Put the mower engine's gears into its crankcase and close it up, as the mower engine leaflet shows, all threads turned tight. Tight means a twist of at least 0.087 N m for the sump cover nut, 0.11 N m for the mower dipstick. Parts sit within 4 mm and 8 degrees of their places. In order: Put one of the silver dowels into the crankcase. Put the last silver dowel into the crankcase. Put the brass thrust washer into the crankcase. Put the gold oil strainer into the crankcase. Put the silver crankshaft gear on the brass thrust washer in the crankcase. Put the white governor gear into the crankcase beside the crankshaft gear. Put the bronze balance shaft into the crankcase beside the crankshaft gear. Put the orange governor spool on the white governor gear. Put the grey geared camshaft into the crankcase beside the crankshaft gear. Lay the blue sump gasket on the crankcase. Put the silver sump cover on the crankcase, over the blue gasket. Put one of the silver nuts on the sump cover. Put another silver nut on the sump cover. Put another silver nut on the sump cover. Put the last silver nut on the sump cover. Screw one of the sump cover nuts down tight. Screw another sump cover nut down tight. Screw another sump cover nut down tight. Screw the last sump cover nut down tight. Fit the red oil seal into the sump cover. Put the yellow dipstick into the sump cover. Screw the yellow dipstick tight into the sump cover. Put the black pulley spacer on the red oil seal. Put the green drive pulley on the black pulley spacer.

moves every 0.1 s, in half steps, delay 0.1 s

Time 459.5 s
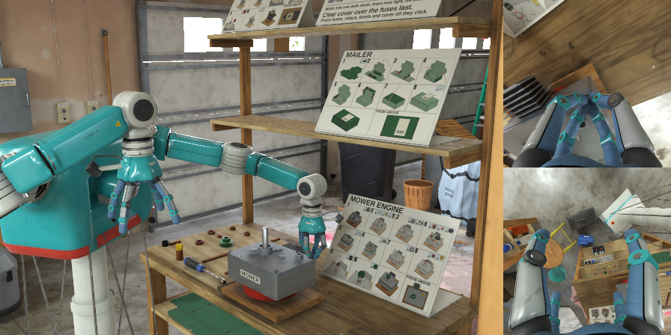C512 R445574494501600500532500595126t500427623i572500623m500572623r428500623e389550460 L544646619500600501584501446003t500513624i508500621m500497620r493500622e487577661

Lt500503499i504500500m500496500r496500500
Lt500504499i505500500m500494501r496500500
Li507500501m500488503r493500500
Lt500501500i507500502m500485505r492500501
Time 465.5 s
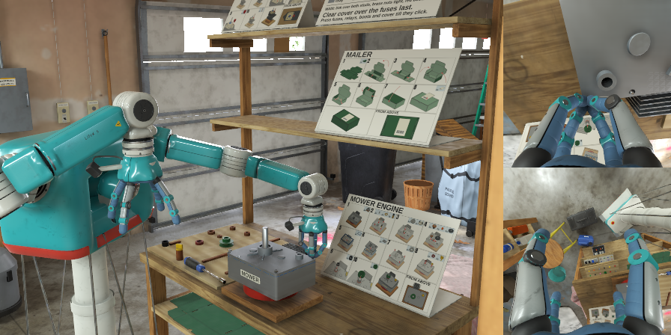C512 R445574494501600500532500595126t500427623i572500623m500572623r428500623e389550460 L544645619500600501407500536000t500507621i506500622m500493622r492500622e487580660

L501510504502612500500e500500498
L501510504500612500500
L501510504500610500500t500498502i503500501m500498501r498500501
L501510504502612500500
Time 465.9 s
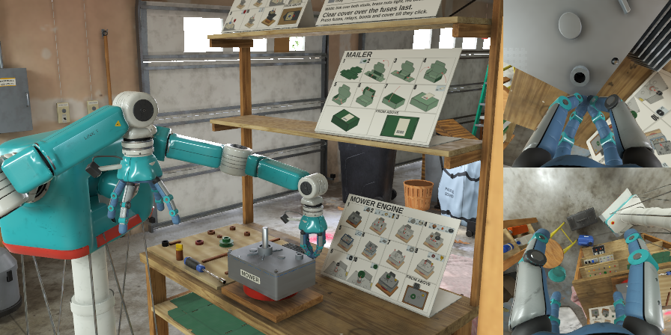C512 R445574494501600500532500595126t500427623i572500623m500572623r428500623e389550460 L544645619499600500464500593000t500507621i506500622m500493622r493500622e487578660

L501510504502612500500
L500512502502612502500t500499500i499500500m500502500r502500500
L500512500500612502500t500496497i491500496m500509496r510500495
L500512500500612500500t500492495i484500492m500515492r516500491
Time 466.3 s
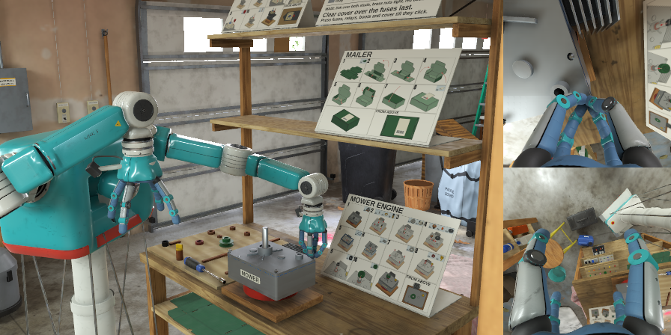C512 R445574494501600500532500595126t500427623i572500623m500572623r428500623e389550460 L544645619499600501546499589000t500505623i509500623m500491623r490500624e487578660

L500512502500612500500e500500500
L500512502500612500500t500494496i489500494m500510494r511500494e500498498
L500512502502612500500t500493496i488500494m500511494r511500494e500502498
L500512502502612500500t500492496i487500493m500513493r513500493e500506498
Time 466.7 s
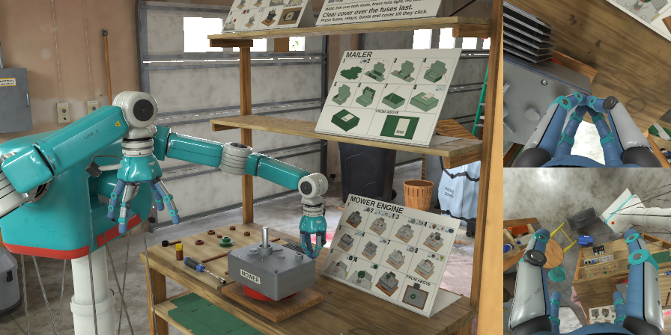C512 R445574494501600500532500595126t500427623i572500623m500572623r428500623e389550460 L544645619500600500597500525000t500505622i507500623m500493622r492500623e487577660

L500512502500612502500t500491495i486500492m500514492r514500492e497506496
L500512502500604502500i485500491m500515491r515500491e499506494
L500512502500566500500t500490494i484500490m500516490r516500490
hold
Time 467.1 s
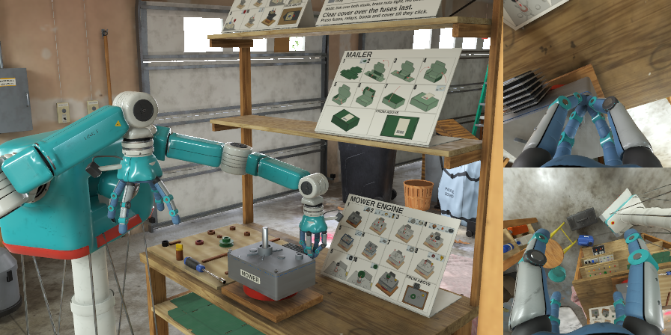C512 R445574494501600500532500595126t500427623i572500623m500572623r428500623e389550460 L544645619499600501586501450000t500505622i507500623m500493623r493500623e487577660

L500512502500504500500
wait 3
Lt500495496i490500494m500510494r510500494
Lt500504499i501500498m500499498r499500498
Lt500511501i509500501m500491501r491500501
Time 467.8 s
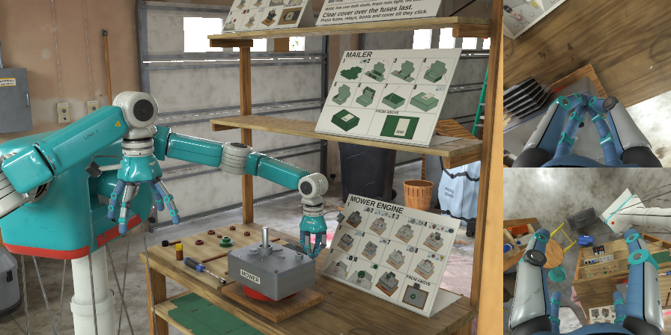C512 R445574494501600500532500595126t500427623i572500623m500572623r428500623e389550460 L544645619499600500584501445000t500505622i507500622m500493622r493500622e487577660

Lt500511501i509500501m500490501r491500501
Lt500510502m500489502
Lm500490503
Lt500501500i502500500r496500501
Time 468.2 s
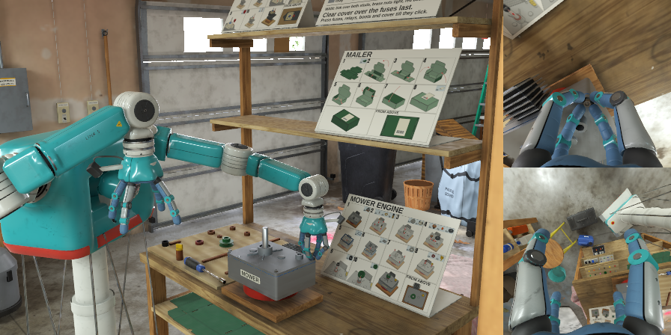C512 R445574494500600500532500595126t500427623i572500623m500572623r428500623e389550460 L545647619499600501584501445016t500516623i515500623m500486622r487500622e487578660

L498500500500490500500
L498494500500452500500r495500502
L498488500500410500500m500495502
L498488502500392500500m500498501r499500501
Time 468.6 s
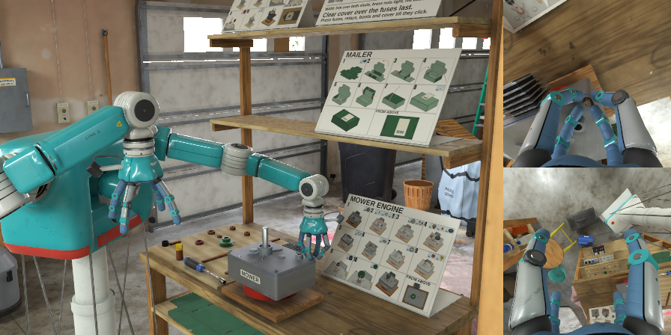C512 R445574494500600500532500595126t500427623i572500623m500572623r428500623e389550460 L545646619499600501591501459021t500517623i516500623m500482623r484500623e487578660

L496492501500388500500
L496496501500388500500m500501500e500498502
L498498500500388498500m500502499r501500499
L500496500500388498500m500503499
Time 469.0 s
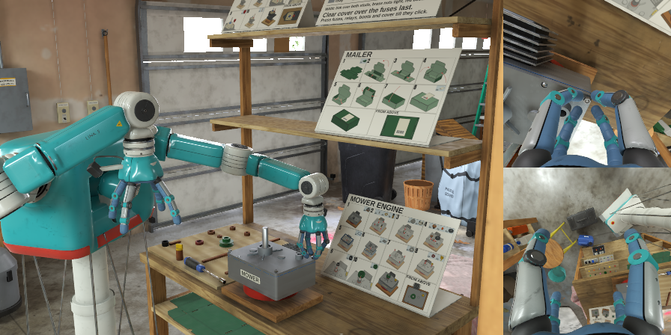C512 R445574494500600500532500595126t500427623i572500623m500572623r428500623e389550460 L544645619499600501592501539023t500517623i517500623m500480624r482500624e487578660

L498498500500388500500
L498496500500388500500
L498496500500388500500e500498498
L498496500500388500500
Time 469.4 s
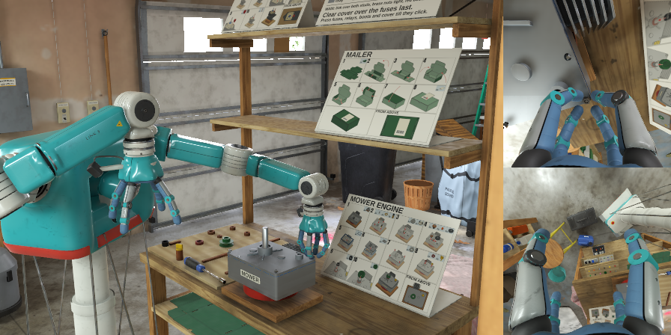C512 R445574494500600500532500595126t500427623i572500623m500572623r428500623e389550460 L545645619499600501531499595020t500517623i517500623m500483623r483500623e487578660

L498496502498388500500
L498498500498388500500
L498498502500388500500
L498498500500388500500e498500500
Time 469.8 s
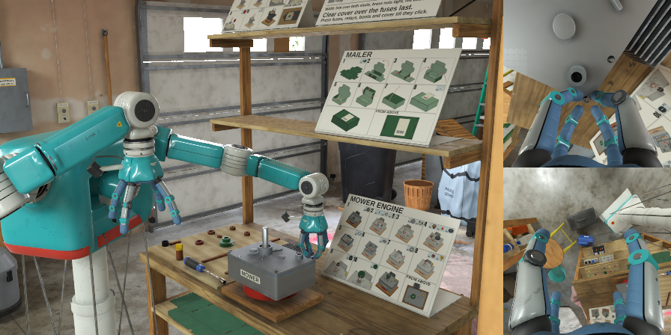C512 R445574494500600500532500595126t500427623i572500623m500572623r428500623e389550460 L545645619499600500450499586020t500517623i517500623m500483623r483500623e487579660

L498496500500388498500
L498496500500388498500
L498498500500388500500
L498498500500388500500e499498496
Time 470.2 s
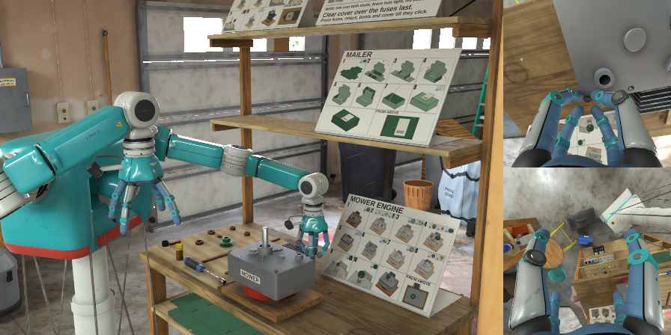C512 R446574494500600500532500595126t500427623i572500623m500572623r428500623e389550460 L545645619500600501402500520020t500517623i517500623m500483623r483500623e487579661

L498496500500390500500
L498496500498390500500
L498498500498388498500
L498498500500388498500
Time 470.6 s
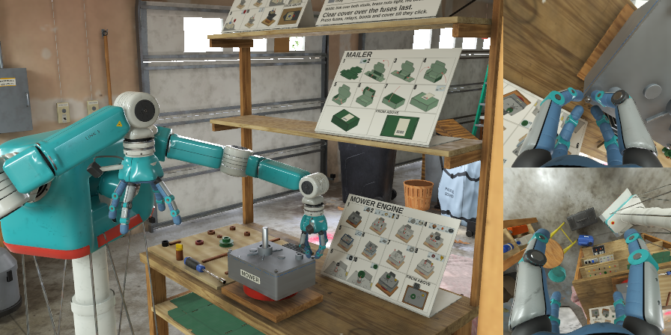C512 R445574494500600500532500595126t500427623i572500623m500572623r428500623e389550460 L545645619499600501420500440020t500517623i517500623m500483623r483500623e487579660

L498496502500388500500
L498496500500388500500e500498500
L498498500500388500500
L498500500500388498500
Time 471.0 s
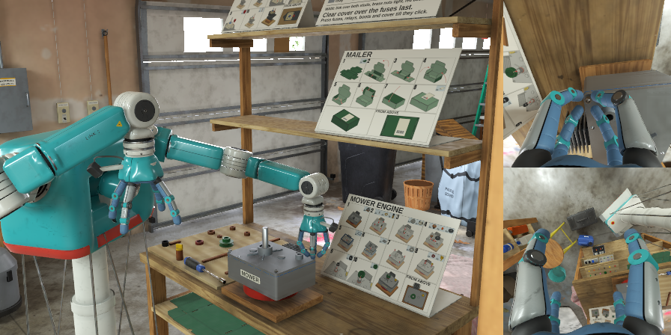C512 R445574494500600500532500595126t500427623i572500623m500572623r428500623e389550460 L545645619499600501492501400020t500517623i517500623m500483623r483500623e487580660

L498504500500396500500
L498502500500434500500
hold
hold
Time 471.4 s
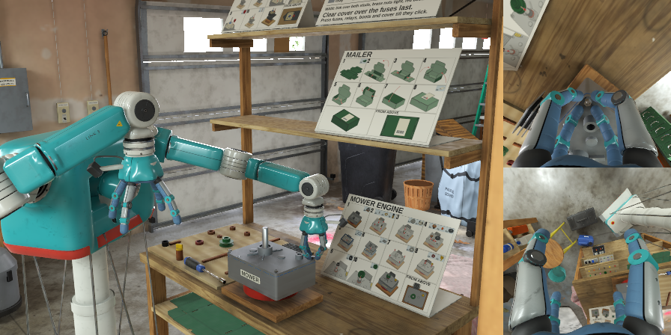C512 R445574494500600500532500595126t500427623i572500623m500572623r428500623e389550460 L545646619499600501558501419020t500517623i517500623m500483623r483500623e486581659

hold
Lt500496500i495500500m500505500r504500500
hold
Lt500496500r504500500
Lt500496500i495500500m500505500r505500500
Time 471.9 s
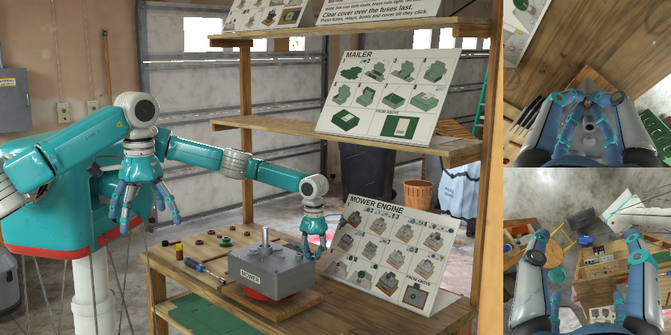C512 R445574494500600500532500595126t500427623i572500623m500572623r428500623e389550460 L545646619499600501559501419015t500514623i514500623m500486623r485500623e486581660

Lt500496500i495500500m500505500r505500500
Lt500496500i495500500m500505500r505500500
Lt500496500i495500500m500501500r500500499
Lt500499499i497500498m500504498r504500498
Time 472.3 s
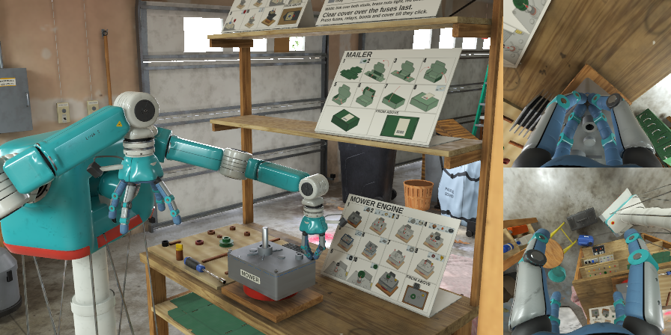C512 R445574494500600500532500595126t500427623i572500623m500572623r428500623e389550460 L545646619499600501559501419007t500510623i510500624m500489624r488500624e486581660

Lt500495497i491500494m500511494r511500494
Lt500493495i488500492m500514492r514500493
L498500500500524500500
L498502500500568500500t500497498i494500497m500507496r507500496
